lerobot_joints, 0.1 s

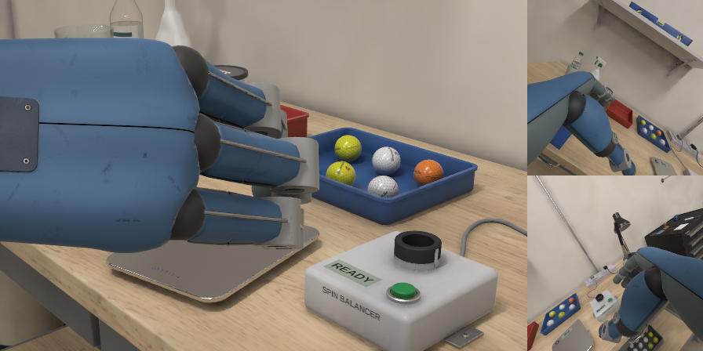R joints 138 33 -51 129 -57 83 76, 507 -611 247, 69 52 -51, 65 -75 11, 110, tips 27 6 198, 37 140 200, 7 144 200, -22 144 194. L joints 122 9 12 143 -12 91 51, 583 105 243, 53 -74 -41, -84 -54 -11, 154, tips 26 17 196, 37 -167 199, 7 -168 200, -22 -169 194. Torso joints 403. Camera 234 -1027 420, 61 71 -35, 76 -66 0
{"right_j1.pos": 137.7, "right_j2.pos": 32.9, "right_j3.pos": -51.4, "right_j4.pos": 128.7, "right_j5.pos": -56.8, "right_j6.pos": 83.0, "right_j7.pos": 75.5, "right_grip.pos": 72, "right_thumb_x.pos": 26.6, "right_thumb_y.pos": 5.8, "right_thumb_z.pos": 198.0, "right_index_x.pos": 36.9, "right_index_y.pos": 140.1, "right_index_z.pos": 199.6, "right_middle_x.pos": 7.1, "right_middle_y.pos": 143.7, "right_middle_z.pos": 199.5, "right_ring_x.pos": -22.0, "right_ring_y.pos": 143.8, "right_ring_z.pos": 193.7, "left_j1.pos": 122.5, "left_j2.pos": 9.2, "left_j3.pos": 11.9, "left_j4.pos": 143.2, "left_j5.pos": -12.3, "left_j6.pos": 90.6, "left_j7.pos": 50.5, "left_grip.pos": 100, "left_thumb_x.pos": 26.4, "left_thumb_y.pos": 17.3, "left_thumb_z.pos": 196.4, "left_index_x.pos": 37.1, "left_index_y.pos": -167.0, "left_index_z.pos": 198.5, "left_middle_x.pos": 7.0, "left_middle_y.pos": -167.6, "left_middle_z.pos": 199.6, "left_ring_x.pos": -22.1, "left_ring_y.pos": -168.6, "left_ring_z.pos": 193.6, "t1.pos": 403.4}

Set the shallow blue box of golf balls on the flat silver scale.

{"right_j1.pos": 135.8, "right_j2.pos": 27.7, "right_j3.pos": -44.0, "right_j4.pos": 129.0, "right_j5.pos": -49.8, "right_j6.pos": 79.9, "right_j7.pos": 69.0, "right_grip.pos": 58, "right_thumb_x.pos": 26.6, "right_thumb_y.pos": 17.8, "right_thumb_z.pos": 198.0, "right_index_x.pos": 36.9, "right_index_y.pos": 128.1, "right_index_z.pos": 199.6, "right_middle_x.pos": 7.1, "right_middle_y.pos": 131.7, "right_middle_z.pos": 199.5, "right_ring_x.pos": -22.0, "right_ring_y.pos": 131.8, "right_ring_z.pos": 193.7, "left_j1.pos": 122.5, "left_j2.pos": 9.2, "left_j3.pos": 11.9, "left_j4.pos": 143.3, "left_j5.pos": -12.4, "left_j6.pos": 90.7, "left_j7.pos": 50.5, "left_grip.pos": 100, "left_thumb_x.pos": 26.4, "left_thumb_y.pos": 17.3, "left_thumb_z.pos": 196.4, "left_index_x.pos": 37.1, "left_index_y.pos": -167.0, "left_index_z.pos": 198.5, "left_middle_x.pos": 7.0, "left_middle_y.pos": -167.6, "left_middle_z.pos": 199.6, "left_ring_x.pos": -22.1, "left_ring_y.pos": -168.6, "left_ring_z.pos": 193.6, "t1.pos": 403.4}
